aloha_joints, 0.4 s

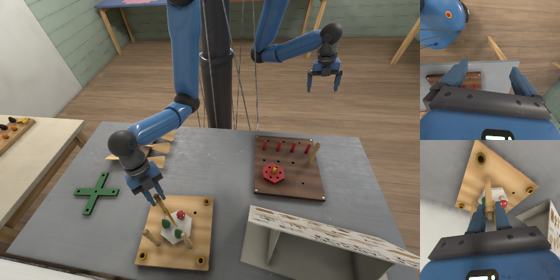R joints 57 7 105 18 -102 -57, 369 -539 125, 35 3 -94, -9 100 0, 25. L joints 17 -20 143 0 -112 -66, 310 287 173, 19 6 -98, 73 66 18, 94. Torso joints 758. Base. Camera 717 -487 721, -59 28 -76, 51 86 -8
[0.300, -0.348, 2.499, -0.002, -1.955, -1.148, 1.00, 1.000, 0.130, 1.833, 0.318, -1.781, -0.993, 0.26, 0.758, 0.000, 0.000, 0.000]

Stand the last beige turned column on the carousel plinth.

[0.304, -0.347, 2.498, 0.000, -1.955, -1.150, 1.00, 0.929, 0.115, 2.010, 0.323, -1.920, -0.900, 0.37, 0.758, 0.000, 0.000, 0.000]
